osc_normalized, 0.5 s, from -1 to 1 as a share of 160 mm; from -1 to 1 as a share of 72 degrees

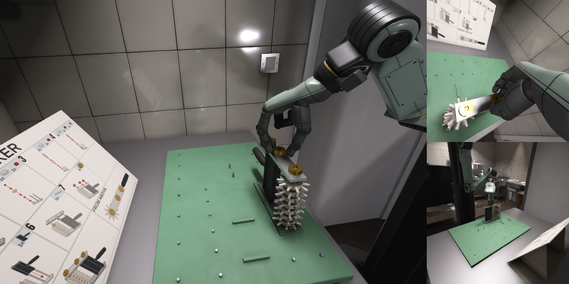R 482 70 191, 0 0 -100, 79 -61 0, 27, tips 19 33 148, 31 79 150, 8 80 149, -14 52 67. Base. Camera 631 481 422, 2 -89 -46, -100 0 -4

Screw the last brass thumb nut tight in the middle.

[-0.005, -0.004, -0.005, 0.001, -0.003, 0.518, 0.51, 0.000, 0.000, 0.000, 0.000, 0.000, 0.000, 0.000, -0.003, 0.007, 0.002, -0.021, 0.066, 0.000, 0.000, 0.000]
